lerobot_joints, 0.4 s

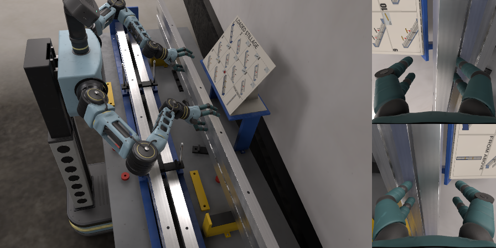R joints 69 63 -88 127 10 -64 84, 557 -208 282, 88 1 -47, 47 0 88, 80, tips 19 -48 131, 19 48 131, -19 47 131, -19 -49 131. L joints 96 62 -116 128 10 -63 98, 558 213 294, 90 1 -44, -44 -1 -90, 76, tips 18 45 131, 19 -48 131, -19 -48 131, -19 45 131. Torso joints 737. Base. Camera 136 -1065 1265, 23 64 -74, 96 -25 8
{"right_j1.pos": 68.7, "right_j2.pos": 63.2, "right_j3.pos": -87.6, "right_j4.pos": 126.9, "right_j5.pos": 9.8, "right_j6.pos": -63.7, "right_j7.pos": 84.3, "right_grip.pos": 72, "right_thumb_x.pos": 18.6, "right_thumb_y.pos": -48.3, "right_thumb_z.pos": 131.0, "right_index_x.pos": 18.6, "right_index_y.pos": 47.8, "right_index_z.pos": 130.8, "right_middle_x.pos": -18.6, "right_middle_y.pos": 47.5, "right_middle_z.pos": 131.1, "right_ring_x.pos": -18.6, "right_ring_y.pos": -48.8, "right_ring_z.pos": 131.1, "left_j1.pos": 96.2, "left_j2.pos": 61.8, "left_j3.pos": -116.0, "left_j4.pos": 127.9, "left_j5.pos": 10.4, "left_j6.pos": -62.9, "left_j7.pos": 97.7, "left_grip.pos": 68, "left_thumb_x.pos": 18.5, "left_thumb_y.pos": 44.7, "left_thumb_z.pos": 131.3, "left_index_x.pos": 18.6, "left_index_y.pos": -47.8, "left_index_z.pos": 131.3, "left_middle_x.pos": -18.6, "left_middle_y.pos": -47.8, "left_middle_z.pos": 131.0, "left_ring_x.pos": -18.6, "left_ring_y.pos": 44.6, "left_ring_z.pos": 131.4, "t1.pos": 737.4, "forward.pos": 0.0, "left.pos": 0.0, "turn_left.pos": 0.0}

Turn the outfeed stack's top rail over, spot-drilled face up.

{"right_j1.pos": 68.9, "right_j2.pos": 64.5, "right_j3.pos": -87.2, "right_j4.pos": 129.3, "right_j5.pos": 10.4, "right_j6.pos": -65.0, "right_j7.pos": 84.1, "right_grip.pos": 72, "right_thumb_x.pos": 18.6, "right_thumb_y.pos": -47.8, "right_thumb_z.pos": 131.1, "right_index_x.pos": 18.6, "right_index_y.pos": 48.2, "right_index_z.pos": 130.7, "right_middle_x.pos": -18.6, "right_middle_y.pos": 47.8, "right_middle_z.pos": 131.1, "right_ring_x.pos": -18.6, "right_ring_y.pos": -48.7, "right_ring_z.pos": 131.0, "left_j1.pos": 96.0, "left_j2.pos": 62.9, "left_j3.pos": -116.6, "left_j4.pos": 130.1, "left_j5.pos": 11.2, "left_j6.pos": -63.8, "left_j7.pos": 97.2, "left_grip.pos": 97, "left_thumb_x.pos": 18.5, "left_thumb_y.pos": 79.7, "left_thumb_z.pos": 120.8, "left_index_x.pos": 18.6, "left_index_y.pos": -48.2, "left_index_z.pos": 131.3, "left_middle_x.pos": -18.6, "left_middle_y.pos": -47.7, "left_middle_z.pos": 130.9, "left_ring_x.pos": -18.6, "left_ring_y.pos": 83.7, "left_ring_z.pos": 118.4, "t1.pos": 736.2, "forward.pos": 0.1, "left.pos": 0.0, "turn_left.pos": 0.0}
